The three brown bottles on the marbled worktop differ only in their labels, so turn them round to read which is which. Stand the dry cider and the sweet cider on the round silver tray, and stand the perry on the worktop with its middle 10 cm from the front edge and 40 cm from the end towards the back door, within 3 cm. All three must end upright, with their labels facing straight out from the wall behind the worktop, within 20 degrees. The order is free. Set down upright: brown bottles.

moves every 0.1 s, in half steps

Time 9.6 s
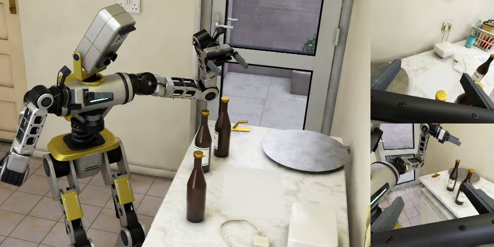C526 R436680660575521563566468432110e367735621 L550671705553527420416504446110e530722778

hold
Le503504492
Le509510475
Le511512464
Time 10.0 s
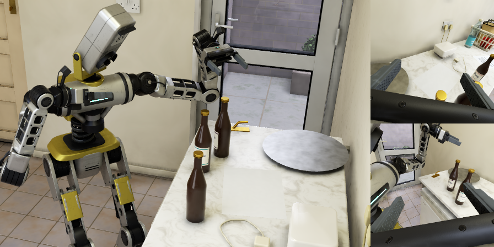C526 R436680660575521563566468432110e367735621 L550671705553527419416504446110e531723776

Le512512458
Le512512452
Le511512448
Le511510444
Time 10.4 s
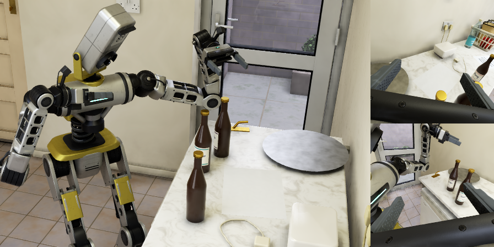C526 R436680660575521563566468432110e367735621 L550671705553527419416504446110e534726765

Le508508442
Le507506436
Le504504453
hold
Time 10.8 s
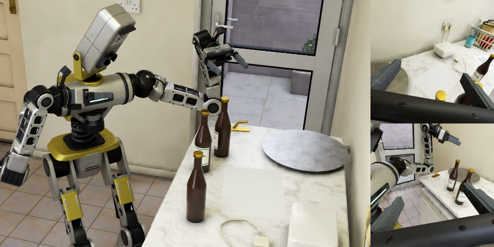C526 R436680660575521563566469432110e367735621 L550671705553527419416504446110e535727753

hold
hold
hold
L490510499507494505466e503490520
L478522499512486511500e502478546
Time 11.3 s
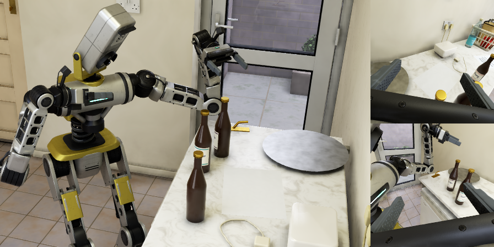C526 R436680660575521563566468432110e367735621 L550672705554530421417504445110e535726755

L467532498516482514500e499462569
L465536497519480518500e495442583
L469532498517482518500e492438576
L477524497512486513500e487442566
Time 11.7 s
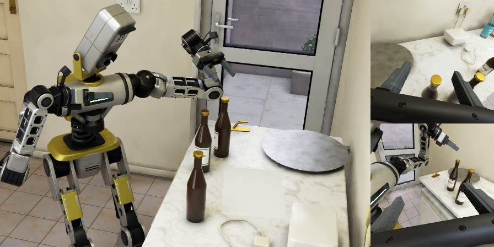C526 R436680660575521563566468432110e367735621 L543679705560544433424503435076e535715771

L481518496510490511500e479436571
L482520498510490511500e456412595
L480524501510488513500
L477528497510486515500
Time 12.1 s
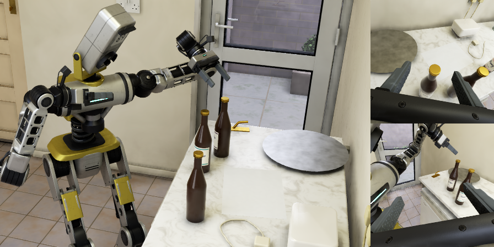C526 R436680660575521563566468432110e367735621 L539684705562555444432502427076e525696790

L479528493510486515500
L484532488508488513500
L492536487508490511500
L499526490505494507500
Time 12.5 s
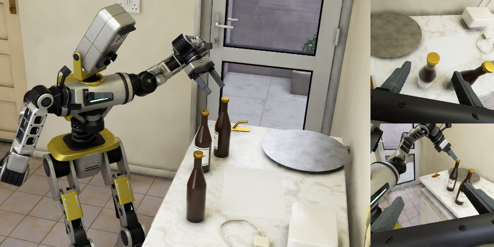C526 R436680660575521563566468432110e367735621 L535692703561565455440501420076e518680794

L501510494
hold
L500500500
hold
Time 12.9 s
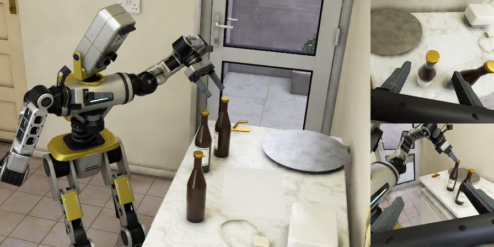C526 R436680660575521563566468432110e367735621 L535693702560566456440500420076e518679793

L511514494500506500500
L526534486500512500500
L537550477500516502500
L540554468500516500500e532572482
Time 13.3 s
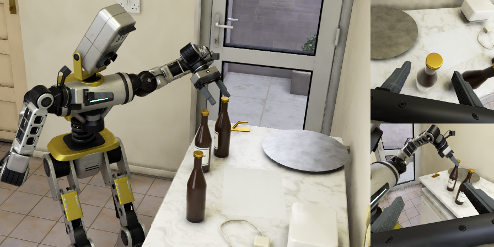C526 R436680660575521563566469432110e367735621 L541701698555567450433500426076e524691791

L538550465500512500500e517542492
L530540472500506500500e511522488
L520528481e511518488
L509512491e507512493
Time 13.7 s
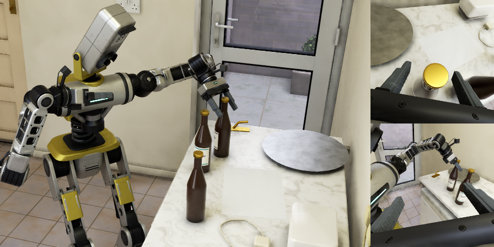C526 R436680660575521563566469432110e367735621 L547709692553567448430500428076e527698788

L502502498e502502498
Le500500500
L500500500500500500460
L500500500500500500460
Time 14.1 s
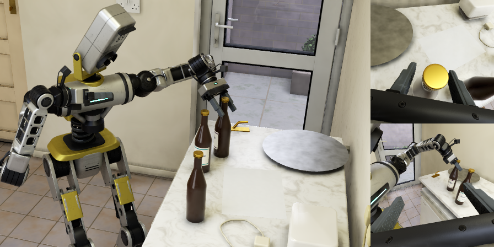C526 R436680660575521563566469432110e367735621 L547709692553567448430500428042e527698788

L500498500500500500460
L500500500500500500464
L500500500
hold
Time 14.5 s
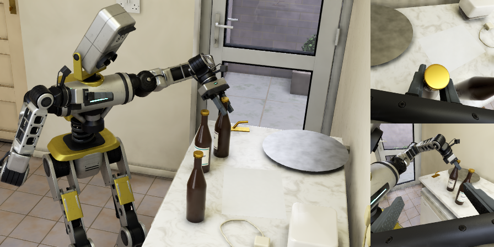C526 R436680660575521563566468432110e367735621 L547709692553567448430500428024e527698788

L500498500
L500494500
L500488500e514526482
L500476500e523552465
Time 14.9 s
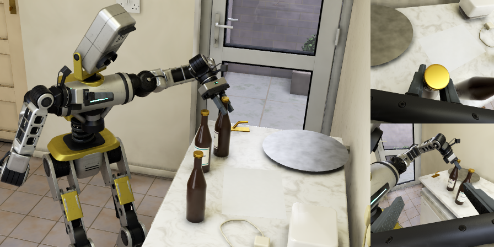C526 R436680660575521563566469432110e367735621 L547708692553567448430500428024e528701786

Re498500500 L500464500e529558448
L500460500498500498500e526548442
L498458498e521526447
L496466501e513510464
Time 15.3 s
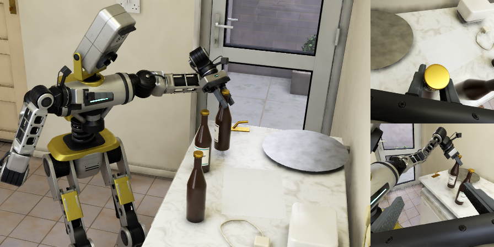C526 R436680660575521563566469432110e367735621 L547700692553567448430500429024e534711774

L496476501
hold
hold
hold
hold
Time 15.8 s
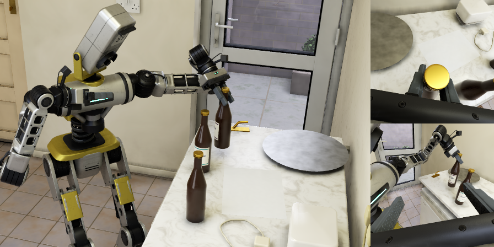C526 R436680660575521563566469432110e367735621 L547699692554566448430500428024e535711771

L526496498
L556496494500498500500
L580498493500496500500
L593498489500496500500
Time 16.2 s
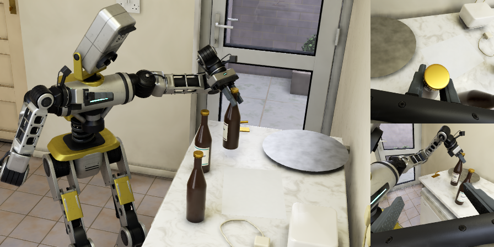C526 R436680660575521563566469432110e367735621 L558699691554566448431500428024e535712772

L602496490500496500500
L602496490500494500500
L601496488500494500500
L601494488500496500500
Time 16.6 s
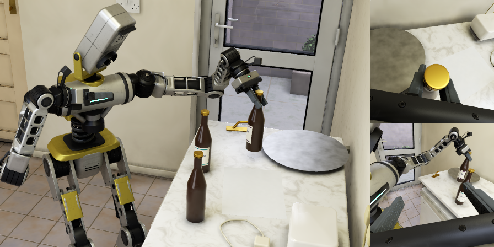C526 R436680660575521563566469432110e367735621 L581699688556567451434500425024e536714764

L601494488500496500500
L599496488500494500500
L593504487
L583512489498496498500
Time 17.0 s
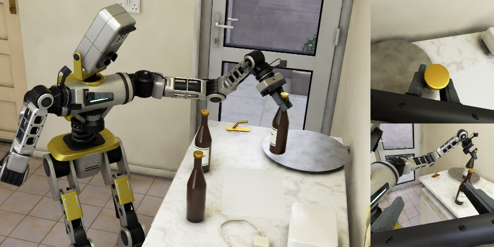C526 R436680660575521563566469432110e367735621 L603700686557567453436500423024e538712753

L558522494
L532528496500498500500
L512524498
L500516500
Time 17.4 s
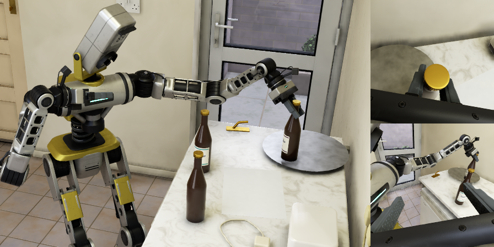C526 R436680660575521563566469432110e367735621 L612707685558567454438500422024e538713750

L496506501
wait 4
L498500500500500500540
L498500500500500500540
L498500500500500500540
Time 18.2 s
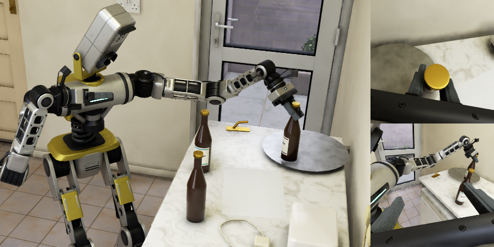C526 R436680660575521563566468432110e367735621 L612708685559566453438500422024e538714751

L500500500500500500540
L500500500500500500540
L500500500500500500540
hold
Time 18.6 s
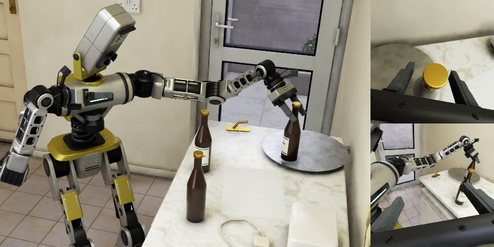C526 R436680660575521563566468432110e367735621 L612708685559566453438500422069e538714751

hold
L495492505
L486474512
L476452519500498500500
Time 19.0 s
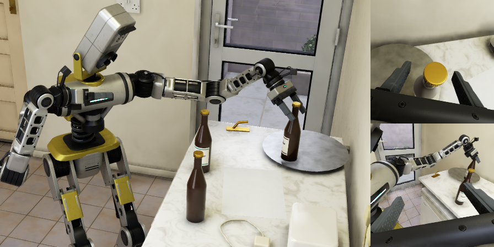C526 R436680660575521563566469432110e367735621 L611705686559566453438500422076e538713752

L467432527500492500500
L451428525500486500500
L431436515500478500500
L417454499500474502500
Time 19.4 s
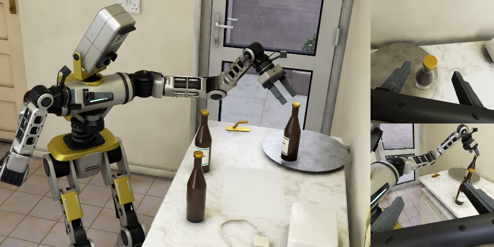C526 R436680660575521563566468432110e367735621 L600691691564566460446500416076e538709752

L407474484500472502500e502484484
L401490473500472500500e502480488
Re500502500 L401500469500472500500e500472482
L409506468500474502500e499466476
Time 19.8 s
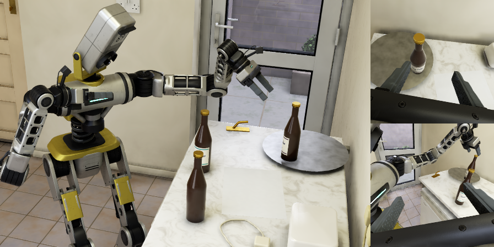C526 R436680660575521563566468432110e367735621 L579687686571566474465500406076e539704749

L421506470500478502500e498456482
L432504473500482500500e494436497
L434504477500482500500e488418502
L432506477500482502500e481412496
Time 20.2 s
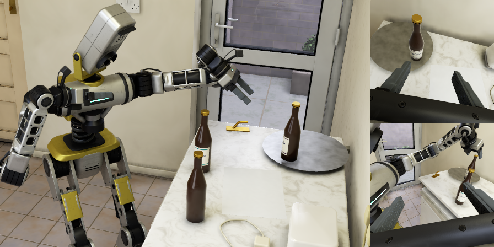C526 R436680660575521563566469432110e367735621 L563688680574565485480500402076e537691747

L430506477500482502500e476414485
L422504474500478502500e466408470
L409504470500474502500e451398454
L403504469500472500500e438400442
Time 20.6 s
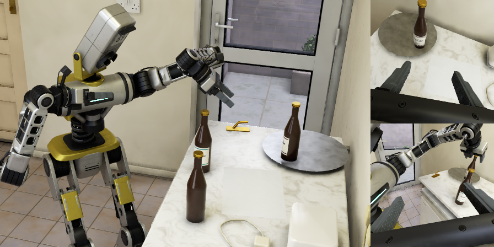C526 R436680660575521563566468432110e367735621 L545689675575566498497500400076e529670741

L401506469500472500500e429412435
L401506469500472502500e422426428
L401508467500472502500e417440425
L413512469500476500500e425456436
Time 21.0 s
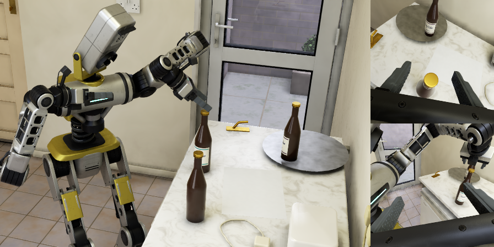C526 R436680660575521563566468432110e367735621 L524690668574565514519500402076e512654726

L436518476500484500500e439472454
L464516487500492502500e464486475
hold
hold
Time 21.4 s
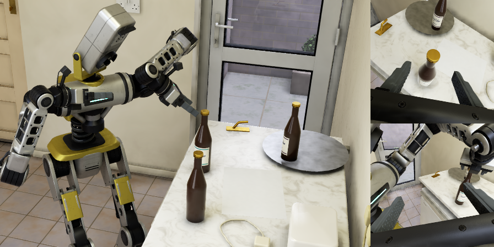C526 R436680660575521563566468432110e367735621 L514693664573565520527500404076e503650719

L500500500
hold
L504504501
L521522505e499494510
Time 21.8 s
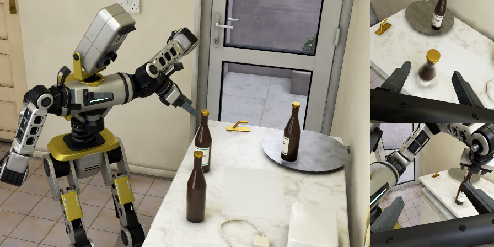C526 R436680660575521563566468432110e367735621 L515694665573566520526500403076e504650719

L538542511e508498517
L551554515e526512517
L557558516
L548550514
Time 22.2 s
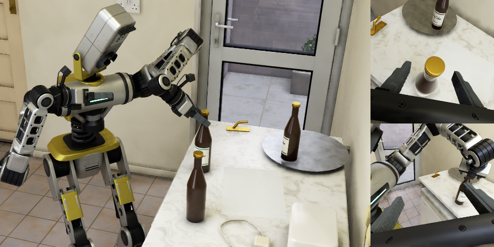C526 R436680660575521563566469432110e367735621 L526706668573566520526500404076e509652723

L534534510
L517514504
L506504501
hold
L500500500500500500460
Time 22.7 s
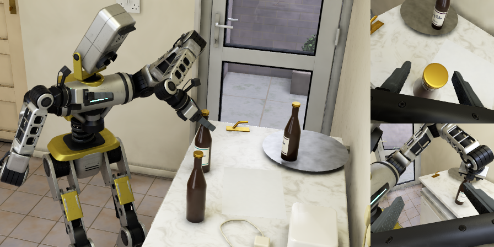C526 R436680660575521563566468432110e367735621 L530709669573566520526500403076e512654724

L498500500500500500460
L498500500500500500460
hold
hold
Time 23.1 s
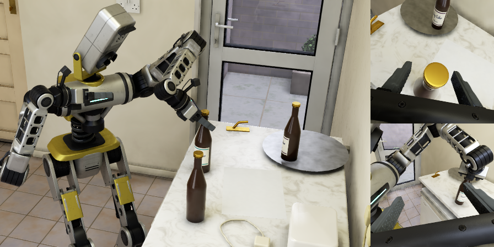C526 R436680660575521563566468432110e367735621 L529709669573566520526500403058e512654724

L500500500500500500460
L500500500500500500460
L500500500500500500466
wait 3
L500496500
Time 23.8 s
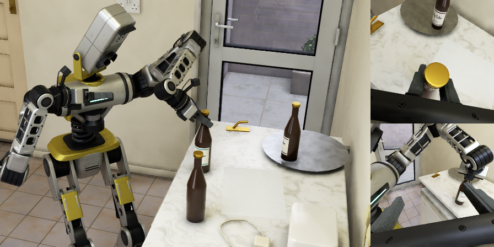C526 R436680660575521563566468432110e367735621 L529709669573566520526500403024e512654724

L502490500
L500480500
L498468500
L498462500
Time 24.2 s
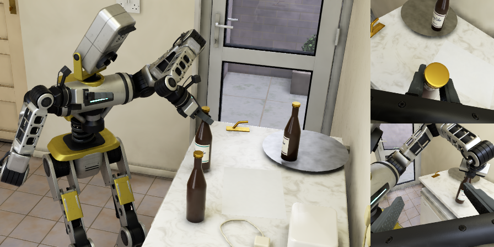C526 R436680660575521563566469432110e367735621 L530705669572566520526501403024e511653725

L498458500
L498464498
L498476498
L498486500
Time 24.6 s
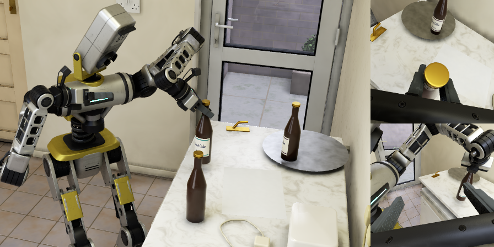C526 R436680660575521563566469432110e367735621 L530699669573566520526500403024e510651726

hold
hold
hold
L522498513500508500500
L548498528500516500500
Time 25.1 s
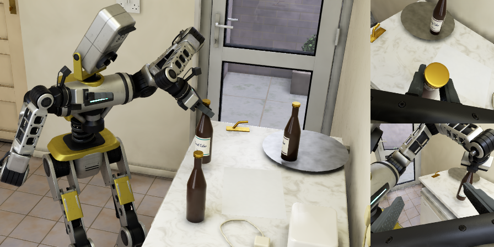C526 R436680659575521563566469432110e367735621 L531699669573566518524500403024e511651728

L570496543500522500500
L579496548500528500500
L583496549500532500500e559556605
L586496551500532502500e562584602
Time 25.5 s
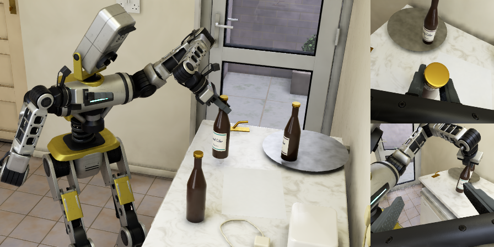C526 R436680660575521563566469432110e367735621 L548699679576565503504500400024e522659748

L588498551500530502500e556600597
L585496549498530500500e540604589
L584496551498530500500e524596584
L584494551500530500500e510588575
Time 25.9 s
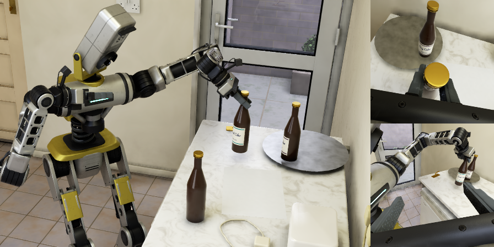C526 R436680660575521563566469432110e367735621 L568699690574566485480500402024e532681768

L586494551500532500500
L584496551500532500500
L584494551500532498500
L581494549500532498500
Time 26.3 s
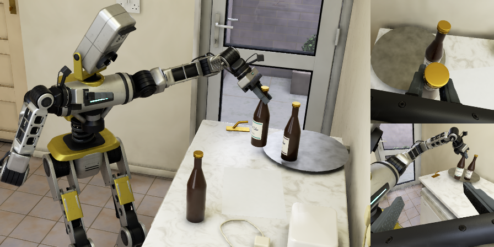C526 R436680660575521563566469432110e367735621 L587699702568566468458500409024e531696780

L581494549500532500500
L581494549500530500500
L582494551500530498500
L579496550500532498500
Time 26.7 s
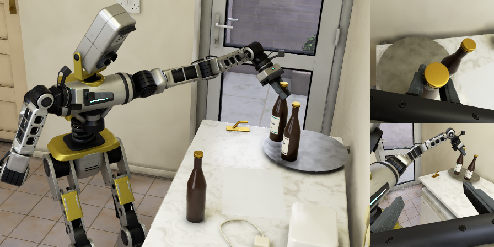C526 R436680660575521563566469432110e367735621 L606699713559566453438500421024e530700783

L575504546500530500500
L566510541500528500500
L544520528502522498500
L522526513502516498500
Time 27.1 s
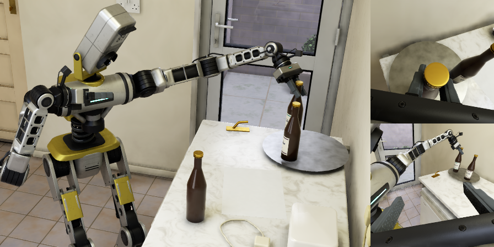C526 R436680660575521563566469432110e367735621 L621703723549565442424500435024e532696778

L506524501
L500518498
L496508499
hold
